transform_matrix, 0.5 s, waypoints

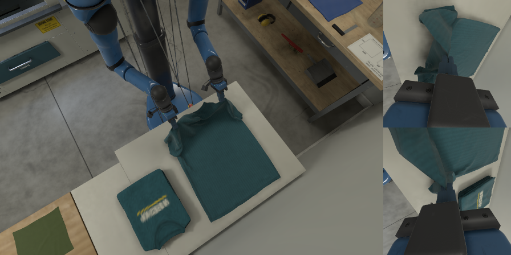R 402 -151 171, 52 -1 -85, 85 -1 52, 3. L 406 152 173, 52 0 -85, 85 -1 52, 2. Base. Camera 742 -258 1243, -25 16 -95, 53 85 0
right matrix: 0.014 0.854 0.520 0.402 1.000 -0.011 -0.009 -0.151 -0.002 0.520 -0.854 0.171; gripper: 0.003
left matrix: 0.012 0.853 0.522 0.406 1.000 -0.013 -0.002 0.152 0.005 0.522 -0.853 0.173; gripper: 0.002
base: 0.000 0.000 0.000

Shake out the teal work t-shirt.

right matrix: 0.013 0.889 0.457 0.375 1.000 -0.010 -0.009 -0.129 -0.003 0.457 -0.889 0.116; gripper: 0.000
left matrix: 0.010 0.887 0.461 0.376 1.000 -0.009 -0.005 0.122 0.000 0.461 -0.887 0.118; gripper: 0.000
base: 0.000 -0.001 -0.001
